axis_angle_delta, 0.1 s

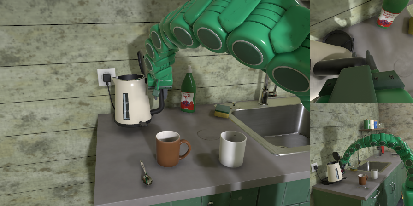R 813 -43 143, 48 -30 -82, -51 -86 2, 28. Camera 0 446 466, 81 -46 -35, -50 -87 -2

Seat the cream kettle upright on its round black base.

position: 0.1 0.0 0.2; rotation: 0.94 -0.33 0.00 2.7; gripper: 0.0
